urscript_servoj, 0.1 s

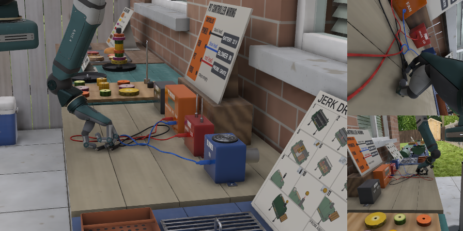R joints 63 75 133 -73 -28, 216 -308 1, -16 -30 -94, 75 -65 8, 12, tips 17 27 106, 17 66 107, 6 43 74. Torso joints 788. Base. Camera -503 -1612 514, 58 77 -26, 80 -60 1
servoj([1.0938, 1.3094, 2.3164, -1.2786, -0.4815])
rq_move(222)
set_thumb([0.017, 0.027, 0.106])
set_index([0.017, 0.066, 0.107])
set_middle([0.006, 0.043, 0.074])
set_torso([0.788])
set_base([0.000, 0.000, 0.0000])

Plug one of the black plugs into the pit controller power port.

servoj([1.0948, 1.3124, 2.3078, -1.2633, -0.4854])
set_index([0.018, 0.067, 0.108])
set_base([0.000, 0.000, 0.0005])
